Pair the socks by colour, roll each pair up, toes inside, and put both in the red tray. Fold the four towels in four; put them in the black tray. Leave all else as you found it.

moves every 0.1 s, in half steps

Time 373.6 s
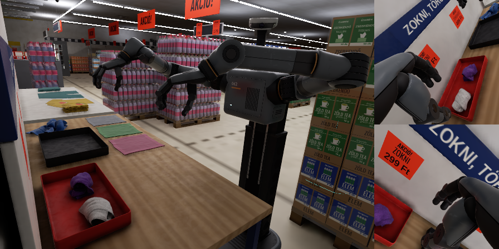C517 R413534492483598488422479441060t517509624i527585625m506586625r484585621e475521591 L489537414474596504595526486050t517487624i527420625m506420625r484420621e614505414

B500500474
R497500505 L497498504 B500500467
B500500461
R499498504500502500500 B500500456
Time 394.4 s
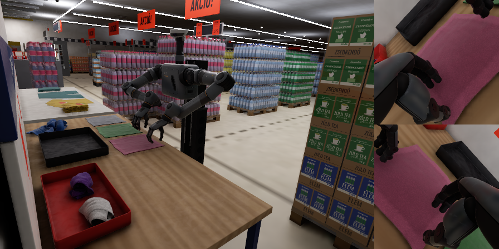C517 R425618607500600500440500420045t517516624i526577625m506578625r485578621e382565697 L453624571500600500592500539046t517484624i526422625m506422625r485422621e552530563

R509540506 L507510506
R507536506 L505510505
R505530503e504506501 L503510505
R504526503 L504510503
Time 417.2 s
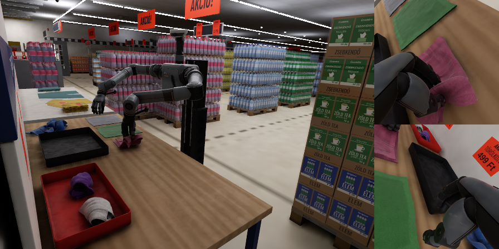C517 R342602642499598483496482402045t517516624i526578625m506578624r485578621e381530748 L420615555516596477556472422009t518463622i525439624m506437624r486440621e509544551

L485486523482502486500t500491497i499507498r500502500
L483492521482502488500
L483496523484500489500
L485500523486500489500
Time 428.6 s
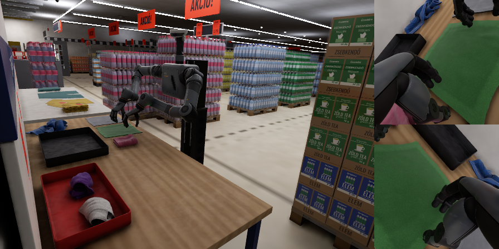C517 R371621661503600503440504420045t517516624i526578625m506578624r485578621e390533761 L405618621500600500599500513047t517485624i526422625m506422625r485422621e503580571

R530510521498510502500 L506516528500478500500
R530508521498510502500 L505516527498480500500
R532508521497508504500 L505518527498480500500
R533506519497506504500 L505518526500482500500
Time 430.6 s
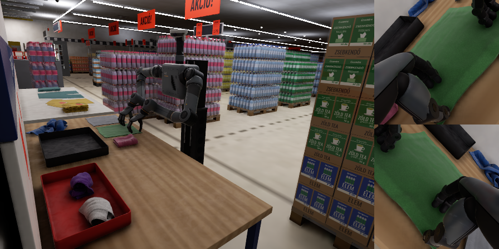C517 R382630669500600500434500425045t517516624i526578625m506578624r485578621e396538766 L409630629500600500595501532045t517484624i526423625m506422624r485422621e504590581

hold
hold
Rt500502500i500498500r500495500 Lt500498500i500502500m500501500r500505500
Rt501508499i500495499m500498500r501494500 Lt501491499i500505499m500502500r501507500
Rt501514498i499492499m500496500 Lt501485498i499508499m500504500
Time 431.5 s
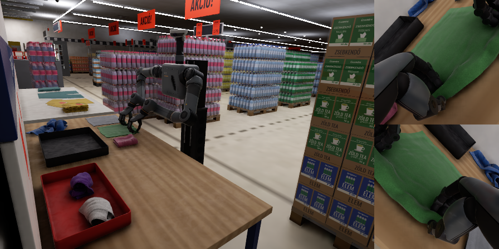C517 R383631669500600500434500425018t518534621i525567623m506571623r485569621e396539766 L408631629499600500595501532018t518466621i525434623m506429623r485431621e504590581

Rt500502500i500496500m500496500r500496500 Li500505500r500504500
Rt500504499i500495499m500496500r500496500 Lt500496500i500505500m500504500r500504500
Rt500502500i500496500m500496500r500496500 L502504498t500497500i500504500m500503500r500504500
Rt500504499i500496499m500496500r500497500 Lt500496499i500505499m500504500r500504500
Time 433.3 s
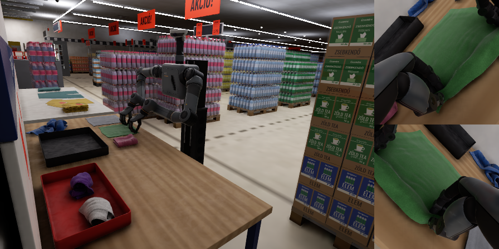C517 R382631669500600500434500425003t518540621i525559624m506560624r487556621e396539766 L408630629500600500595500532002t518460621i525442624m506441623r487444621e504590581

hold
Ri499492498r500499499 Lt501493498i499507498m500502500
hold
Lt501492498i499508498r500501500
Rt500509497 Lt501492497m500502499
Lt501491497i499509497m500503499r500502500
R500498500m500496499r500499500 L500502498
R496490499502500498500 L498494498503500496500e493494493
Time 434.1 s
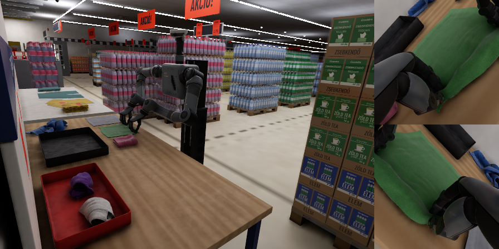C517 R383630669500600500434500425003t518540622i525559624m506559624r487555621e396538766 L408630629500600500595500532000t517459622i525442624m506443623r487446621e504590581

R494480499503500495500 L497482495503500495500
R493474494504500493500t501510497i499492497 L493474493504500493500
R491474494506500493500 L491474492504500493500
R487474493506500493500 L491476492506500491500
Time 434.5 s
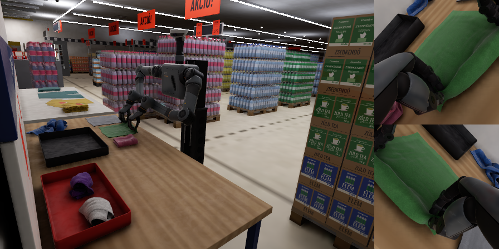C517 R381625668506600503434506425002t518540622i525559624m506559624r487554621e395534765 L407625628505600503595494532000t517459622i524442624m506443623r487447621e501588580

R487474493506500491500i499491497r500499500 L490476490506500491500
R485474493508500489500 L488474489506500489500
R482474490509500488500 L484472489509500488500
R478474489509500486500t500510496m500496498 L481472484509500486500
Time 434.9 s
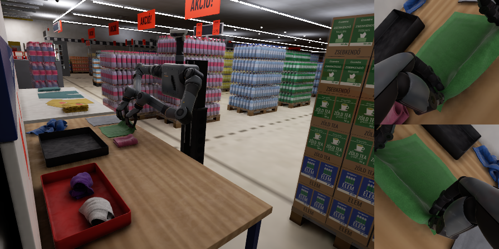C517 R378619666514599509435516426003t518540622i525559624m506559624r487553621e392530763 L404619626514599510594484531000t517459622i524442624m506443623r487447621e496587579

R476474487511500486500 L477474481510500484500
R475474485511500484500 L475476481510500484500
R472478486511500484500m500496499 L476478479510500484500
R470482486511500484500 L475484481511500484500
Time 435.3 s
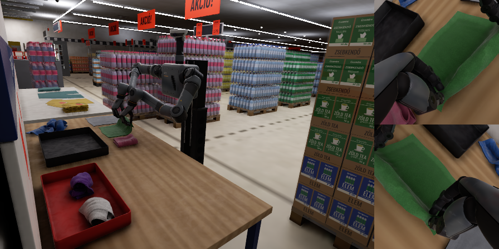C517 R373614663526595517438530428002t518540622i525558624m506559624r487553621e388529758 L400614623526595517591470529000t517459622i524442624m506443623r487447621e488584579

R470490486511500486500 L475490481511500484500
R472496486511500486500t501511496 L478496479510498484500
R474500487511500486500e476512467 L478500479507498485500
R472502486509500488500 L478502479507500487500
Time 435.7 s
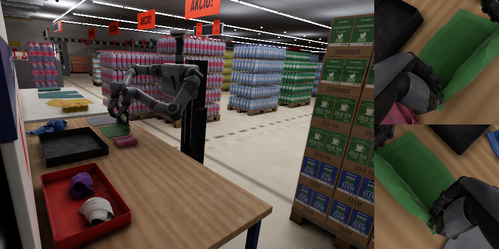C517 R368613660537590524442542430002t518539622i524558624m506558624r487553621e383532752 L395613620536590524587458526000t517459622i524442624m506443623r487447621e482582580

R472502486508500489500 L478504479509500488500
R472504486511502488500 L478506479507500487500
R472506486511500488500 L477506481507500487500i499509497
R472508486508500489500 L476508479506500489500
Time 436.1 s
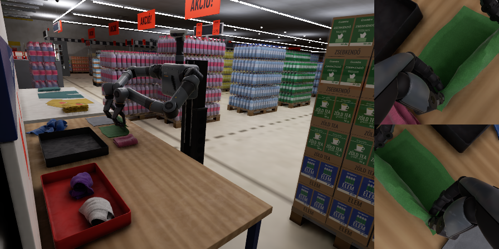C517 R363614656545584530447552433002t518539622i524558624m506558624r487553621e379535744 L390614616545584530582448523000t517460622i524442624m506443623r487447621e475579581

R472510486508500489500 L476510479506500489500
R472512486508500489500 L478512479506498489500
R474514488508500491500 L479514481506498489500
R483512494505500495500 L486510487
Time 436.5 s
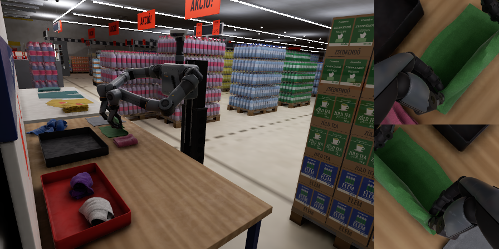C517 R358616653551579534451559436002t518539622i524558624m506558624r487553621e376540736 L385616613551579534578440521000t517460622i524442624m506444623r487447621e469576583

L496504491t501490496
hold
R499500504
L503502496
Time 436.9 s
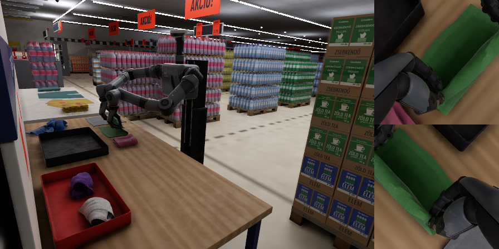C517 R358616653552579534451559436002t518539622i524558624m506558624r487553621e376540735 L385616613551579534578441521000t517460622i524442624m506444623r487447621e468575584

hold
R493504503502500500500 L499504496500500498500
R484510497505500497500 L490510490503500495500
R474516488507500493500 L479516481504500491500
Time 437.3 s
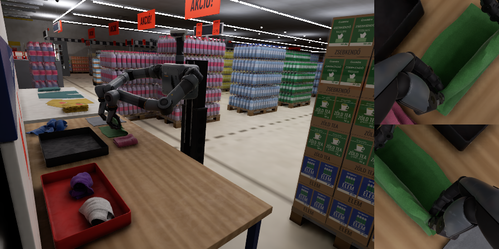C517 R356617652553577535453562437002t518539622i524558624m506558624r487553621e375541733 L383617612553577536576438519000t517460622i524442624m506444623r487447621e467574584

R471520484508500491500 L476518479504500491500
R471520484506500491500 L475520481506500491500
R474518487506500493500 L479520481506500493500
R478518489505500495500 L483518484504500493500
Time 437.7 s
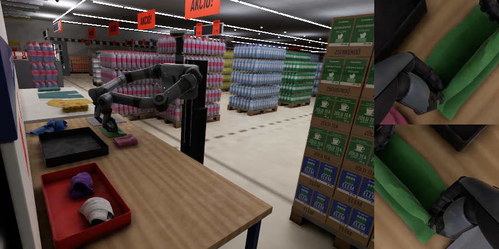C517 R351620648558572538457567440002t518539622i524558624m506558624r487553621e374545724 L378621609558571539572432516000t517460622i524443624m506444623r487447621e460570588

R479520492505500495500 L485518485501500494500
R481524492505500495500 L485522485501500494500
R483524492505500497500 L487524485501500496500
R485522495505500497500 L488522487501500496500
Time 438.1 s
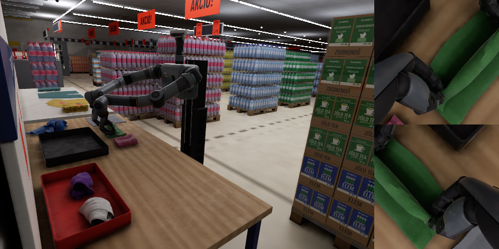C517 R348625646561568540460571442002t518539622i524558624m506558624r487553621e373549715 L375625607561568541569429514000t517460622i524443624m506444623r487447621e453565593

R488518498 L492516488
R490514500 L496512491500500498500
R493508503502500500500 L499508494
Lm500502500
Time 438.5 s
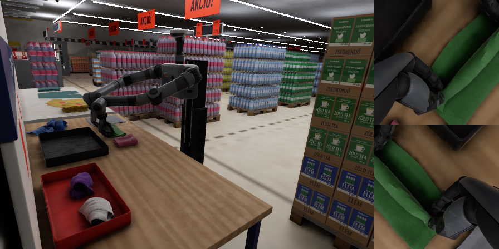C517 R346627645562567541461572442002t518539622i524558624m506558624r487553621e374550711 L374627606562566542568428513000t517460622i524443624m506444623r487447621e449562597

R499500504t500508497i500494498m500497499r500501500 L503500495t501494498i500506498m500501500r500499500
Rt499500500i500500499m500501500r500505501 Lt500502501i500501500m500497501r500495500
R499500504t499494501i500503500m500503500r499508500 L503498496t500507501i500497500m500495501r499492500
R501500506t499493501i500504500m500503500 L503498496t499508501i500496500m500495501
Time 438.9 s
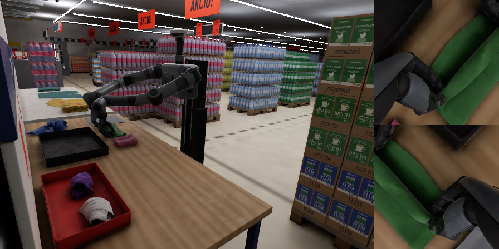C517 R346626645562567541461572442007t517536623i525560624m506560624r486559621e374550712 L374626606562567541568428514006t517464623i525441624m506441624r486441621e450562596

R501498504t499491501i500505501m500504500r499506500 L502498498t499509501i501494500m500495501r499494500
Rt500495501 L502498500t499505501i500496501
R500496500t500496500i500504500m500504500r500504500 L502496500t500504500i500496500m500494500r500496500
R500496500i500502500 L502496500t500502500m500495500
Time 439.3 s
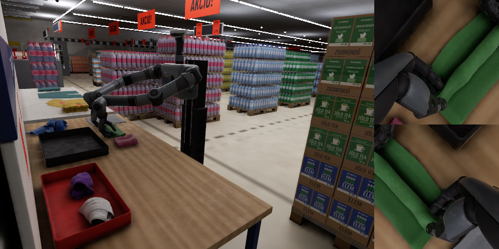C517 R347625646562567541461572443019t517529624i525564625m506564624r486564621e374550712 L374626606562567541568428514018t517471624i525436625m506436624r486436621e450563595

R500496500t500496500i500504500m500504500r500505500 L500496500t500504500i500496500m500492500r500495500
R502496500t500498500i500502500m500502500r500502500 L500496500t500502500i500498500m500495500r500497500
R500496500500500502500t500495500i500505500m500505500r500505500 L500496500500500502500t500505500i500495500m500492500r500495500
R500496500t500498500i500502500m500502500r500502500 L500496500t500503500i500498500m500495500r500498500
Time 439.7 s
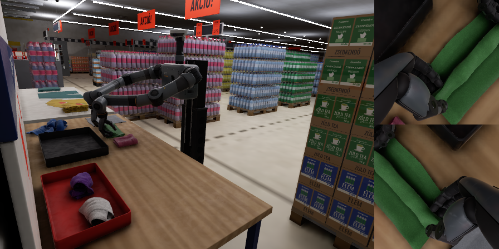C517 R347625646561567541460571443026t516525624i525568625m506568624r485568621e374549713 L374625606562567541569429514027t516474623i525432625m506429624r485431621e451563595

R500494500498500502500t500494500i501506500m500506500r499506500 L500496500498500502500t500506500i501494500m500491500r499494500
R500494500497500504500t500498500i500502500m500502500r500502500e495488505 L498494500497500504500t500503500i500497500m500494501r500497500
R498494500t500493500i501506500m500507500r499506500e497490504 L498494498t500507500i501494500m500491500r499494500
R498494498 L500494498500500502500
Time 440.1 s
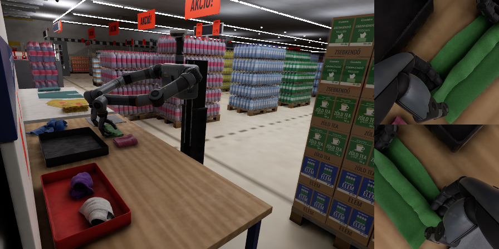C517 R346623646560569540459570442036t516521624i526573625m506574624r485574621e373548714 L374624605560569540570430515040t516480624i526426625m506421624r485426621e452564593

R500498498500500502500m500504500
L500500500m500499500
Lm500501501
Lm500502501
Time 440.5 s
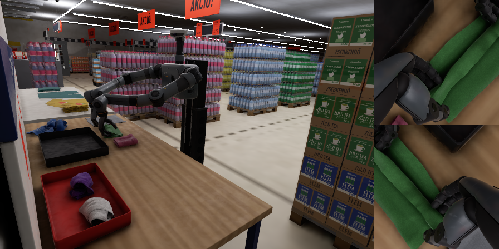C517 R346623646560570540458570442042t516517624i526576625m506576624r485576621e373548715 L374623605560569540570430515044t516483623i526424625m506420625r485424621e452564593

Lm500503501
Lm500503500
Lm500503500
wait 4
R495498497495500505500t500499500i500501500m500501500r500501500 L495498497495500505500i500499500r500499500
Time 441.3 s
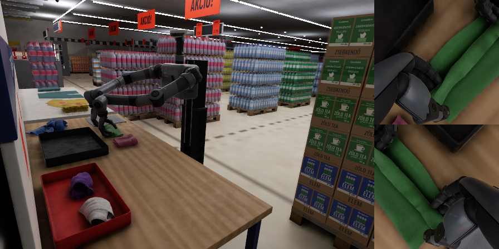C517 R346623645559570540458569441042t516517624i526576625m506576624r485576621e373548715 L374624605560570540570431515042t516483623i526424625m506423625r485424621e452564593

R489496494492500509500t500498500i500502500m500502500r500502500 L489498494492500511500t500502500i500498500m500499500r500498500
R488496491492500511500 L488496491491500512500
R488496491493500513500t500498500i500502500m500502500r500502500 L488496489493500513500t500503500i500497500m500498500r500497500
R487496493493500515500i500502500r500502500 L488496489491500512500i500498500r500498500
